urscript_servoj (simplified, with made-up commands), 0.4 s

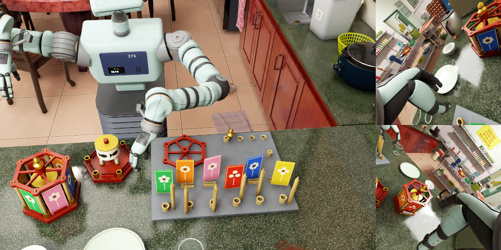R joints 146 117 -93 129 -113 104 -170, 387 -340 354, 0 0 -100, 100 0 0, 81, tips 13 -10 103, 18 89 104, 3 90 105. L joints 90 44 -48 82 98 -90 45, 633 73 221, -1 1 -100, -82 58 1, 35, tips 12 -16 104, 18 -63 105, 4 -63 105. Torso joints 175. Base. Camera 1349 159 1036, -73 6 -68, 8 100 0
right: servoj([2.5449, 2.0454, -1.6306, 2.2600, -1.9701, 1.8229, -2.9739])
right: rq_move(0)
right: set_thumb([0.013, -0.010, 0.103])
right: set_index([0.018, 0.089, 0.104])
right: set_middle([0.003, 0.090, 0.105])
left: servoj([1.5623, 0.7740, -0.8444, 1.4386, 1.7104, -1.5646, 0.7877])
left: rq_move(146)
left: set_thumb([0.012, -0.016, 0.104])
left: set_index([0.018, -0.063, 0.105])
left: set_middle([0.004, -0.063, 0.105])
set_torso([0.175])
set_base([0.000, 0.000, 0.0000])

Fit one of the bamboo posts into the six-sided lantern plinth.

left: servoj([1.4488, 0.8557, -0.7663, 1.3298, 1.7349, -1.4864, 0.4980])
left: rq_move(147)
left: set_thumb([0.013, -0.016, 0.104])
left: set_index([0.019, -0.063, 0.105])
set_base([0.000, 0.000, 0.0002])
